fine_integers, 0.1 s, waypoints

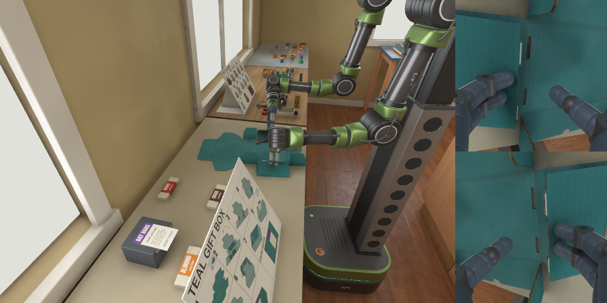R 464 -126 915, 1 32 -95, 0 -95 -32, 44, tips 0 -28 145, 12 33 146, -12 32 147. L 465 113 906, 0 -35 -94, 0 -94 35, 42, tips 0 28 145, 12 -27 147, -12 -34 146. Base. Camera 558 1026 1554, 10 -82 -57, -99 -10 -3
46371,-12648,91504,-28203,79,-65,4376,0,-2849,14543,1152,3272,14641,-1151,3203,14669,46496,11336,90579,27832,-66,-2,4163,0,2834,14532,1152,-2677,14691,-1151,-3400,14612,0,0,0

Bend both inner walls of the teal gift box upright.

45178,-12176,95097,-30048,-57,-1710,4418,0,-2954,14608,1151,2872,14641,-1151,3480,14572,46706,11307,94162,29489,-56,-87,4287,0,2900,14526,1151,-2756,14687,-1152,-3200,14612,5,-15,2
